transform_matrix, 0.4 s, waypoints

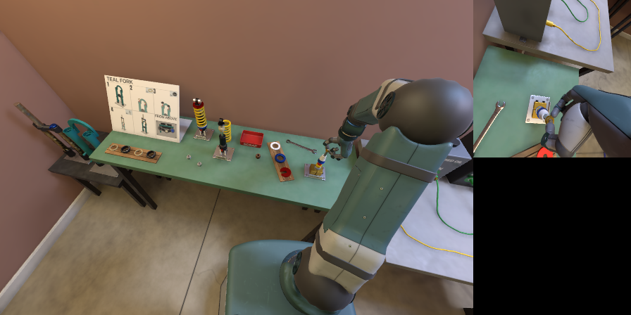R 535 -184 170, 42 43 -80, -56 -57 -60, 5, tips 16 32 107, 18 59 106, 6 44 63. Base. Camera 13 176 798, 60 3 -80, 4 -100 0
matrix: 0.714 -0.557 0.425 0.535 -0.700 -0.571 0.428 -0.184 0.004 -0.603 -0.797 0.170; gripper: 0.005; thumb: 0.016 0.032 0.107; index: 0.018 0.059 0.106; middle: 0.006 0.044 0.063
base: 0.000 0.000 0.000

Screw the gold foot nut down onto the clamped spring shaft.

matrix: 0.715 -0.555 0.425 0.536 -0.699 -0.573 0.427 -0.183 0.006 -0.603 -0.798 0.168; gripper: 0.016; thumb: 0.017 0.026 0.106; index: 0.017 0.069 0.107; middle: 0.006 0.044 0.069
